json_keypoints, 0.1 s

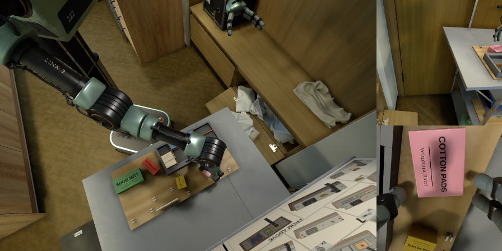R 611 -314 67, 0 0 -100, 87 -50 0, 70, tips 0 -44 145, 12 43 147, -12 43 146. L 636 269 257, 55 -81 -20, -82 -57 6, 126, tips 0 75 145, 12 -74 147, -12 -74 147. Base. Camera 602 -469 830, -14 38 -91, 96 26 -4
{"right": {"points": [611.2, -314.4, 187.4, 571.8, -292.2, 67.5, 649.7, -336.7, 67.2], "thumb": [0.0, -44.0, 145.3], "index": [11.5, 42.8, 146.6], "middle": [-11.5, 42.8, 146.3]}, "left": {"points": [570.5, 366.6, 281.5, 576.0, 227.7, 261.5, 696.0, 310.5, 252.3], "thumb": [0.0, 75.1, 145.4], "index": [11.5, -74.1, 146.5], "middle": [-11.5, -74.1, 146.5]}, "base": [0.0, 0.0, 0.000]}

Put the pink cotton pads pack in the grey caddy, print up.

{"right": {"points": [611.7, -313.8, 175.7, 572.3, -291.5, 55.8, 650.4, -336.2, 55.6], "thumb": [0.0, -44.3, 145.3], "index": [11.5, 42.6, 146.4], "middle": [-11.5, 42.9, 146.3]}, "left": {"points": [570.2, 366.6, 281.6, 575.7, 227.6, 261.6, 695.7, 310.5, 252.6]}, "base": [0.2, 0.1, 0.000]}
